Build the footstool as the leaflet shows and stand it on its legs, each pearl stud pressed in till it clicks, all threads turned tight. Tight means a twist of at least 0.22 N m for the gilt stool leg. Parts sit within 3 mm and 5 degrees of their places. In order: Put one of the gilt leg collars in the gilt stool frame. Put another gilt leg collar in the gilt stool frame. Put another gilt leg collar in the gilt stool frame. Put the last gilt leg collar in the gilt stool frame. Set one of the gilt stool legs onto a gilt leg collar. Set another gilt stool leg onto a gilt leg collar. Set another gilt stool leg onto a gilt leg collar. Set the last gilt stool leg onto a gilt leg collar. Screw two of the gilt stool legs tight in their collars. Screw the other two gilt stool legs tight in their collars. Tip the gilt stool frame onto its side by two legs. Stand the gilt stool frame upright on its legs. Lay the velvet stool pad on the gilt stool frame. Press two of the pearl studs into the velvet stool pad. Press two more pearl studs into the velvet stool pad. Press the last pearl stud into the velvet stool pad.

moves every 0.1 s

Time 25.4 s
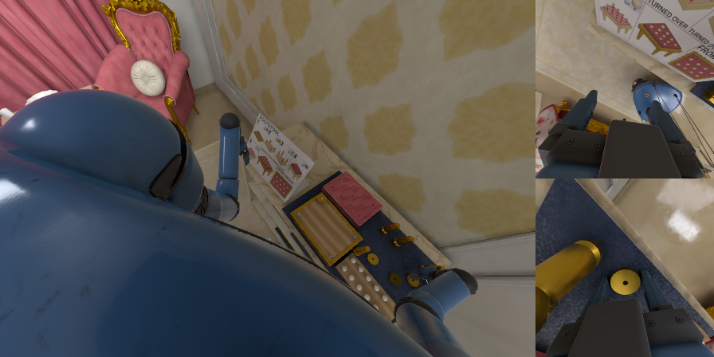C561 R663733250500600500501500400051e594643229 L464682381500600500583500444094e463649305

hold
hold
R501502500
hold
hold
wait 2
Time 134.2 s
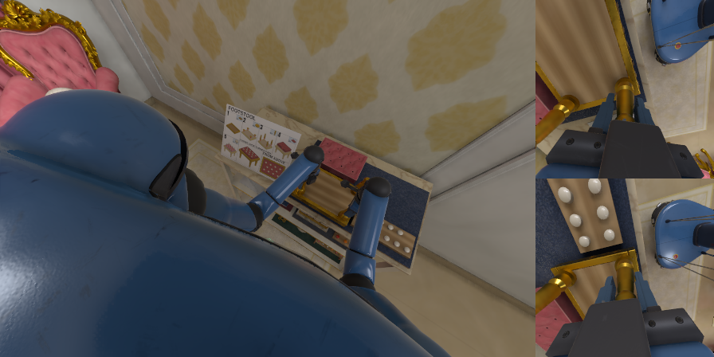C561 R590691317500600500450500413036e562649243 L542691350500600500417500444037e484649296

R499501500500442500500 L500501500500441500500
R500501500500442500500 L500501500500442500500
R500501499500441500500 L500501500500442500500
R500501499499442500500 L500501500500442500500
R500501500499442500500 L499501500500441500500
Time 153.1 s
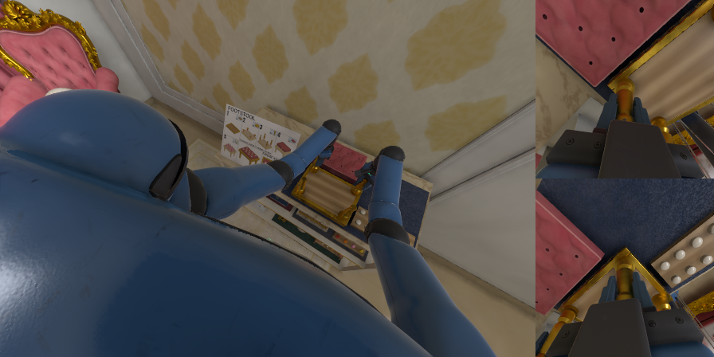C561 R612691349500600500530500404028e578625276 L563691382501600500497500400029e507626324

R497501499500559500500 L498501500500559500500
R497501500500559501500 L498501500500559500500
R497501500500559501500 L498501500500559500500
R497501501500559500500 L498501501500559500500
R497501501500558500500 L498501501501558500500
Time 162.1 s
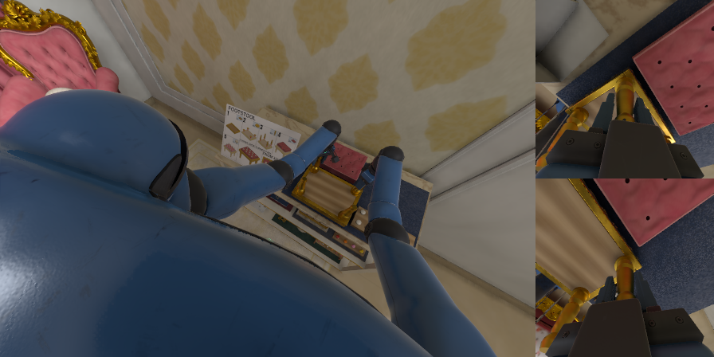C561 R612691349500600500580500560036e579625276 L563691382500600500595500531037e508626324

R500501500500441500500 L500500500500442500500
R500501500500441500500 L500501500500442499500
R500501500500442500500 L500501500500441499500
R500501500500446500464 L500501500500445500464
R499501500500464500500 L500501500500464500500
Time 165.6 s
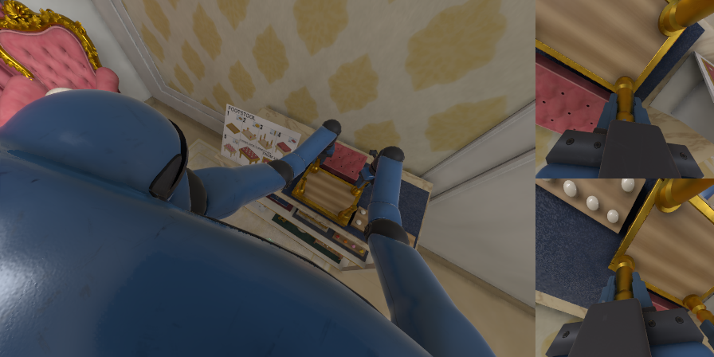C561 R612691349500600501401500489028e579626276 L563691382500600500402500520028e508626324

R499502500499518500500
R499503500500514500500
R499503499
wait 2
R500501500500500500500 L500501500500500500500
hold
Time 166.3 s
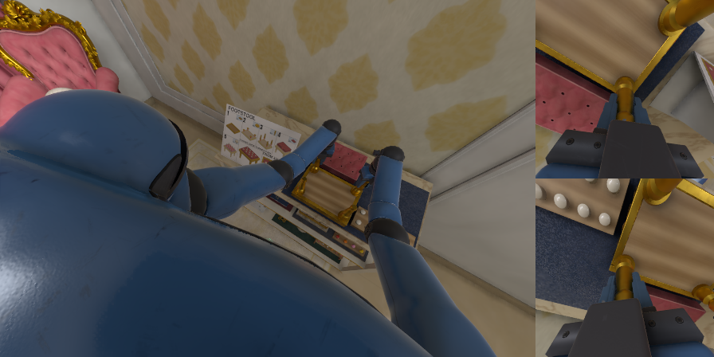C561 R612691349500600501400500505028e579625276 L563691382500600500402500520028e508626324

hold
hold
R500501500500500500510 L500501500500500500510
R500501500500500500508 L500501500500500500508
hold
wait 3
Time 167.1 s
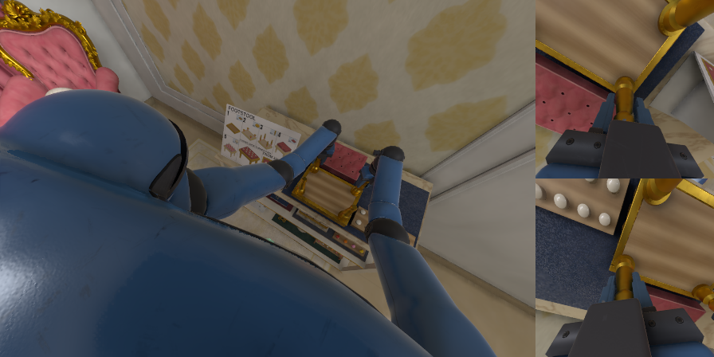C561 R612691349500600501400500505028e579625276 L563691382500600500402500520036e508626324

hold
hold
hold
hold
R499501500500492500500 L500501500500498500500
R499502499500471500500 L499502499500493500500
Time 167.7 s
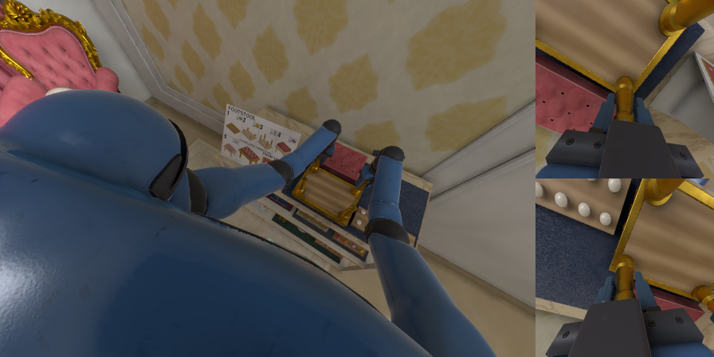C561 R612691349500600501400500500036e579625276 L563691382500600500402500518036e508626324

R499503499500453500500 L499503499500488500500
R500502500500447500500 L500502499500485500500
R500501500500446500500 L500501500500484500500
R500501500500445500500 L500501500500485500500
R500501500500445500500 L500501500500485500500
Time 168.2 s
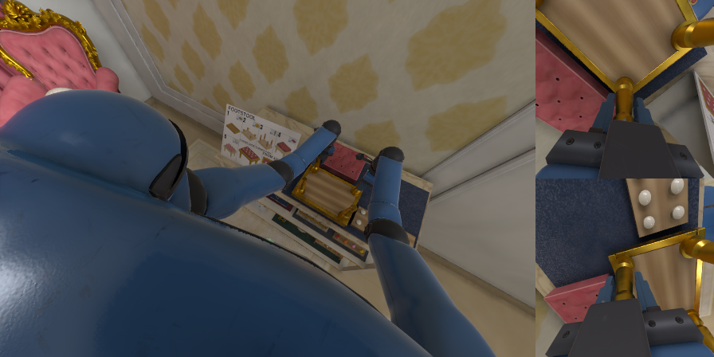C561 R611692349500600500444500417036e579626276 L563692382500600500400500492036e508626324

R500501500500445500500 L500501500500485500500
R500501500500445500500 L500501500500485500500
R500501500499446500500 L500501500500485500500
R500501500499446500500 L500501500500484500500
R500501500500445500500 L500501500500484500500
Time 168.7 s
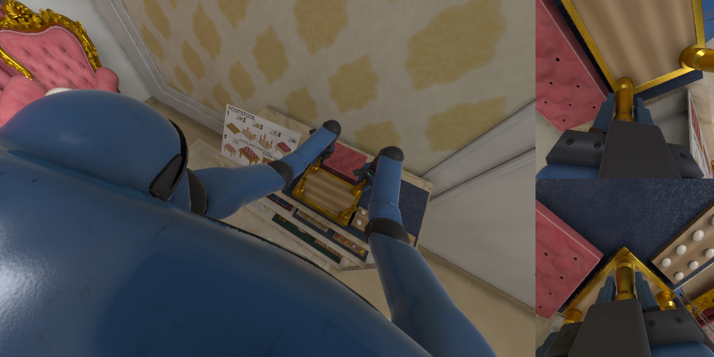C561 R612692349500600500543500410036e579625277 L563692382500600500407500463036e508626324

R500501500500445500500 L500501500500485500500
R500501500500446500500 L500501500500485500500
R500501500500446500500 L500501500500485500500
R500501500500445500500 L500501500500485500500
R500501500500445500500 L500501500500485500500
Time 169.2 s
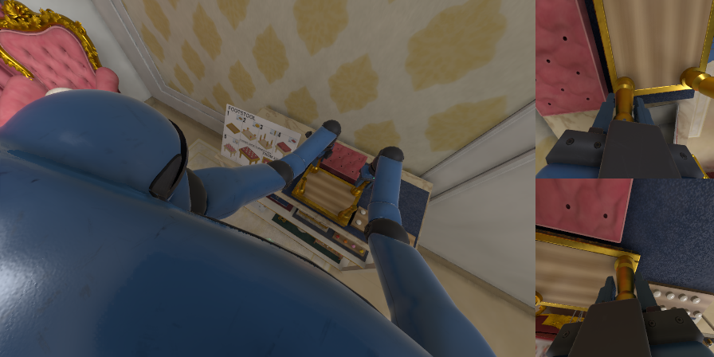C561 R612692349500600500600500492036e579625276 L563692382500600500422500438036e508626324

R500501500500446500500 L500501500500485500500
R500501500500445500500 L500501500500485500500
R500501500500445500500 L500501500500485500500
R500501500500454500464 L500501500500487500464
R500501500500476500500
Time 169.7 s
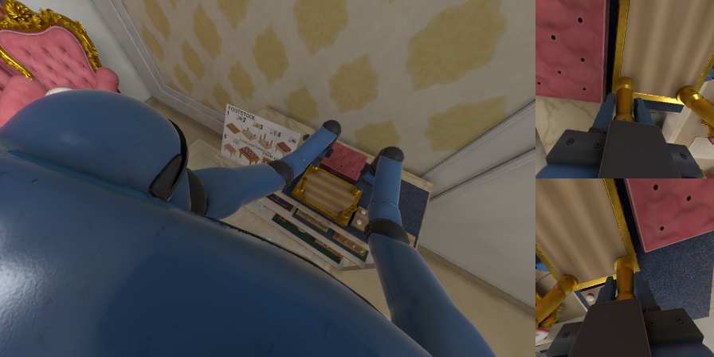C561 R612692349500600500562500579036e579625276 L563692382500600500442500418036e508626324

R500501500500493500500
L500501500500500500500
hold
hold
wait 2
R499496500 L500496500
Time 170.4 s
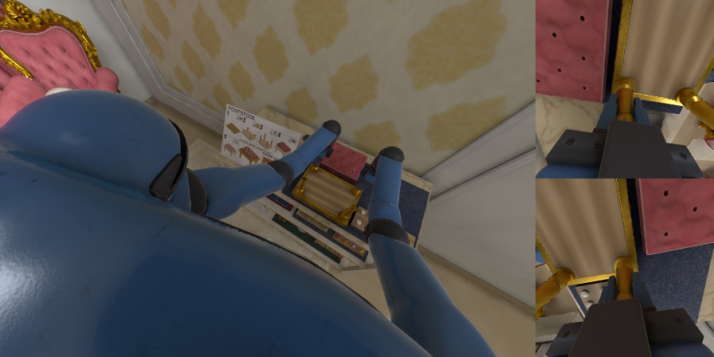C561 R612692349500600500557500582028e579625276 L563692382500600500443500418029e508626324

R499490500 L500490500
R500479500 L500479500
R499469499 L499470498
R499465498 L499463498
R499467499 L499465499
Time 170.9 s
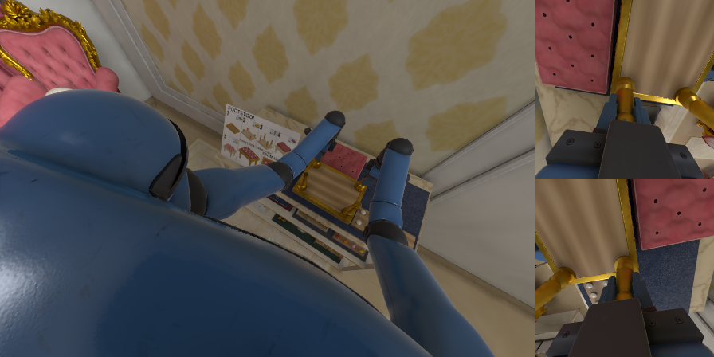C561 R611678349500600501557499582028e578626275 L563678382500600501443501418029e507627323

R499476499 L500474499
R499485499 L500485499
R499493499 L500493499
R499496499
L499498498
hold
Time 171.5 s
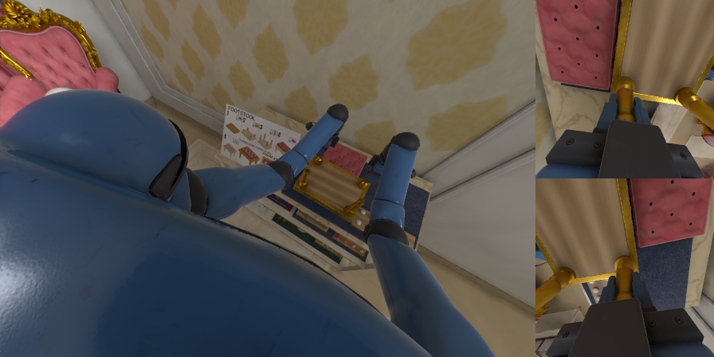C561 R611673349501600501557498582028e578626275 L563673382501600501443501418029e507626323

hold
R499498499
R499498499 L499498498
hold
L499498497
hold
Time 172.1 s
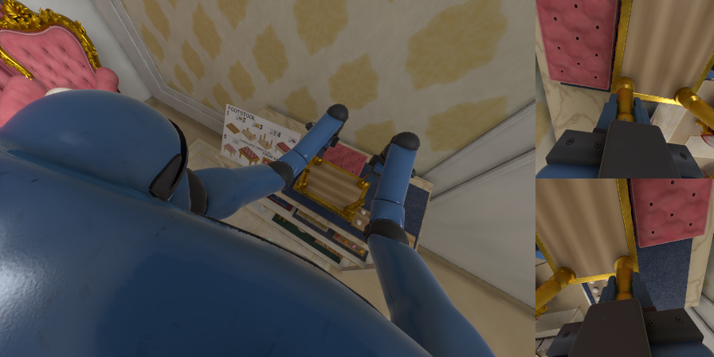C561 R611673349501600501556498583028e578626275 L562673382501600501444501417029e507626323

hold
hold
B501498500
B504491500
B509481500
B514470501
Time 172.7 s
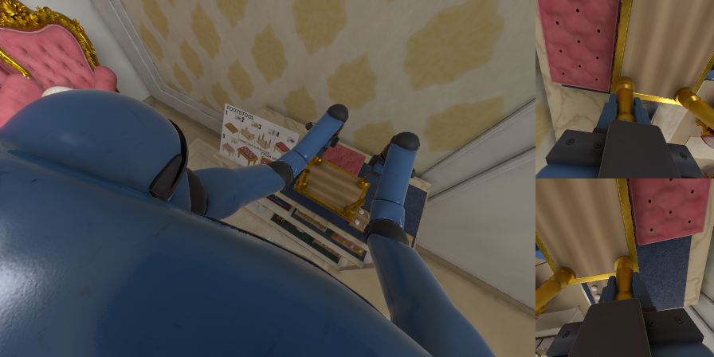C561 R612672348501600501556498583028e581626275 L563672382501600501444502417029e510627323

B518461501
B521454500
B523449500
L501498498 B525445501
B527442501
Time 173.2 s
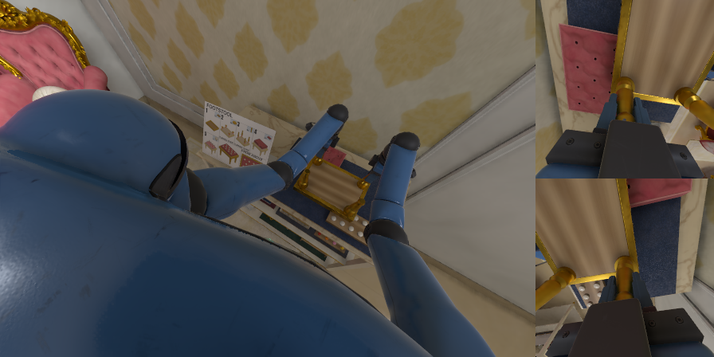C561 R611673349501600501557498582028e578626275 L562673382500600501444501417029e507626323

B527441501
B527442501
B526445501
B524449501
B520456500
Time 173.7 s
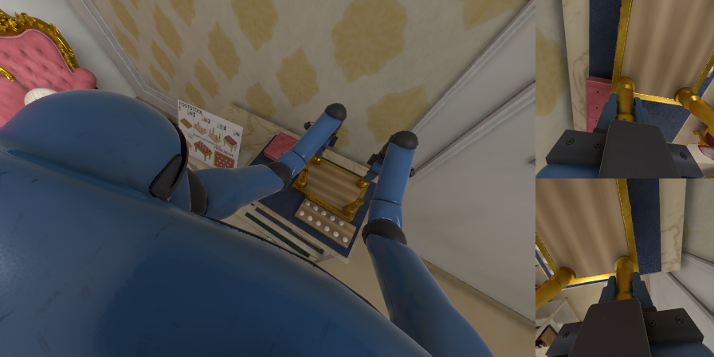C561 R605674349499600502557499582028e566626276 L556673382499600502443501418029e495627324

B517463501
B512473502
B507483501
B503492500
hold
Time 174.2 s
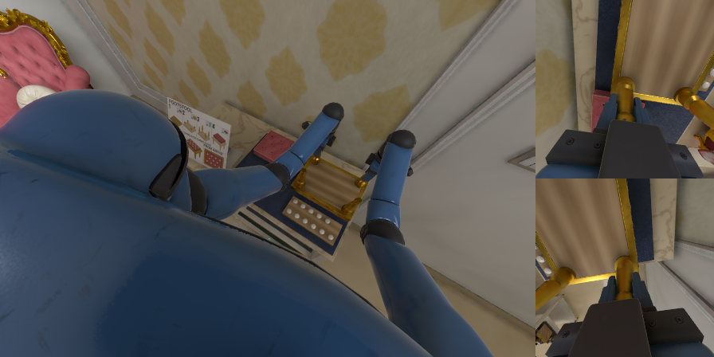C561 R606672349501600501557498582028e570626276 L557672382501600501444502417029e499628323

hold
hold
hold
hold
hold
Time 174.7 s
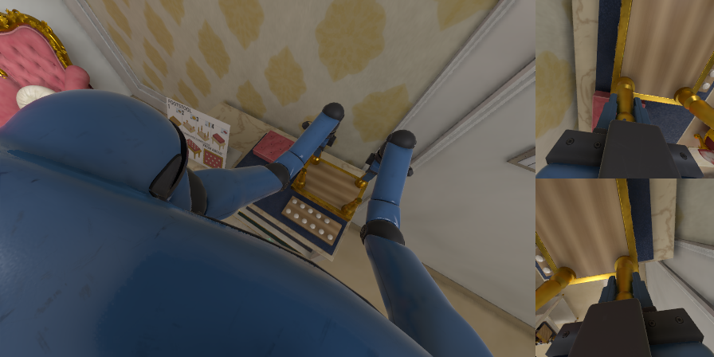C561 R606672349501600501557498582028e571626276 L557672382501600501443502418029e499628323

hold
R499498498500500500500 L498497498500500500500
R498496498501500499500 L497496498501500499500
R497494497502500499500 L497494498502500498500
R497489497503500497500 L497489498504500497500
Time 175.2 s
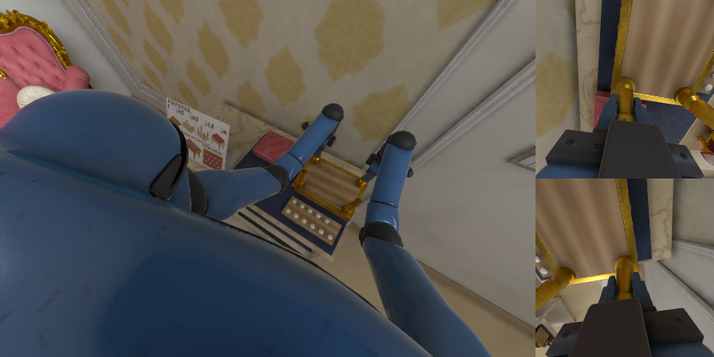C561 R606672349503600505557495582028e569628274 L557671382502600505444505418029e497630322

R498484497506500495500 L498484497507500495500
R499481495510500493500 L499481495511500492500
R499479493513500491500 L499479493514500490500
R497479491514500490500 L497479491515501489500
R495480490515500490500 L495480490516501489500
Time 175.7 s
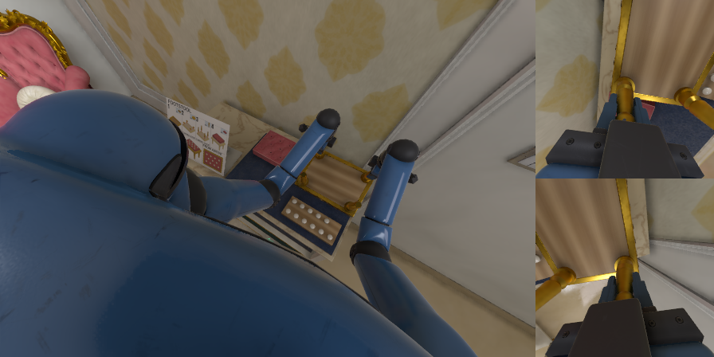C561 R606662347518594528554467578028e563638263 L557662380518594528447533422029e490639311

R494482489515500489500 L494482489516501489500
R493485488515500489500 L494485488516501489500
R493488486515500489500 L493488487516501489500
R492491485515500489500 L492491485516500489500
R492494484515500489500 L492494484516500489500
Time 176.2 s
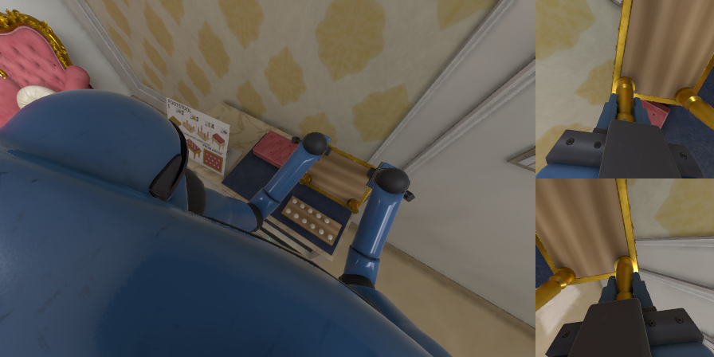C561 R604655341537575555543434561028e554649242 L555655374537575556458567439029e476649294

R491496483515500489500 L491497484516501489500
R490499483516500489500 L490499484516501489500
R490502484516500488500 L490502484517500489500
R491505483516500488500 L490505484517500489500
R491508483516500488500 L490508484517500489500
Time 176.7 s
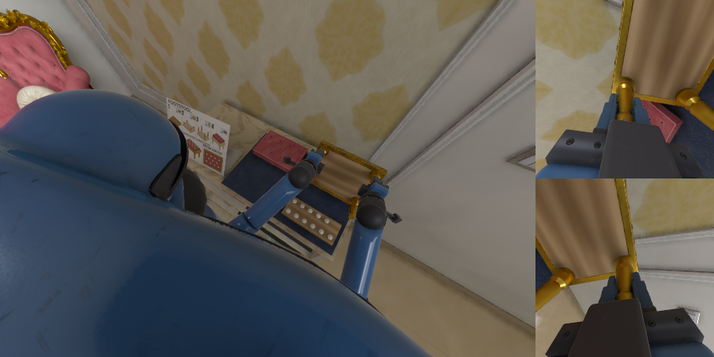C561 R601656333550544574526410536028e545653216 L552656366550544575475590464028e456653277

R491511484515501489500 L491511485517500490500
R492512486513501490500 L492512487514500491500
R493512489511500491500 L492512490513501492500
R493512490510500492500 L493511492511501493500
R495511492508501494500 L494509494509500495500
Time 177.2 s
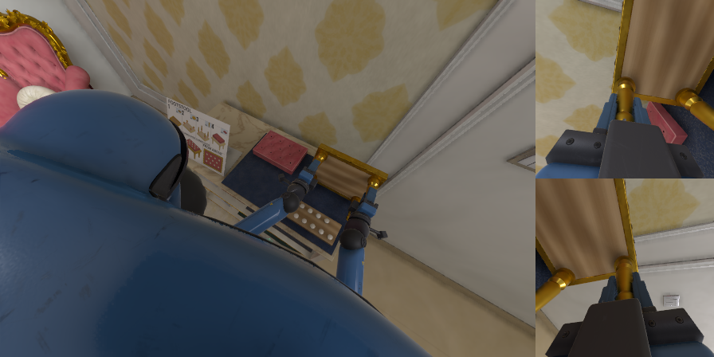C561 R598662326555515582510401512028e541652200 L549662359556515582491599488028e444652269

R496509494506501495500 L494508495508499496500
R497508494506501495500 L495508496508499496500
R496507494506501495500 L495507496508500496500
R496506495506501495500 L495506497507500497500
R496505497505500496500 L496505497506500497500
